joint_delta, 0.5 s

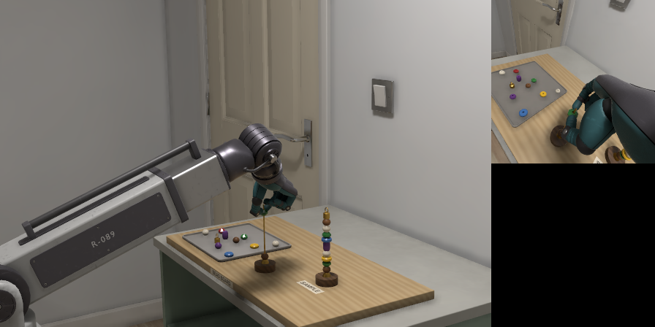R joints 0 110 82 30 -81 -14, 645 117 148, -14 31 -94, 91 41 0, 0, tips 18 34 104, 19 60 104, 7 32 74, -8 29 67, -17 31 59. Torso joints 481. Base. Camera -90 -1268 615, 44 87 -22, 89 -45 -3

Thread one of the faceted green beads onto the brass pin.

R500418477509571457501t499502498i501495498m500500500r500500498l501500501 B500500500
